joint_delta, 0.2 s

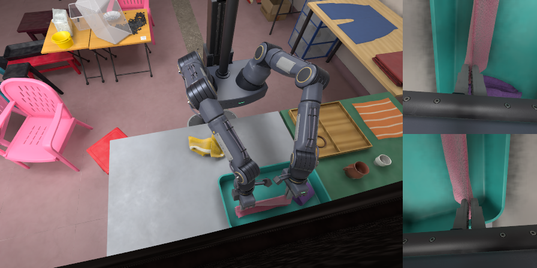R joints -6 68 7 51 -37 50 -65, 719 -111 98, 33 0 -94, 94 0 33, 4. L joints -6 69 10 50 -40 51 -62, 718 97 99, 33 -1 -94, -94 -1 -33, 4. Torso joints 506. Base. Camera 839 -317 951, -50 11 -86, 20 98 1

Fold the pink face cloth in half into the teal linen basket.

R503489491563498480522496 L504489489566497477526496 B500500500
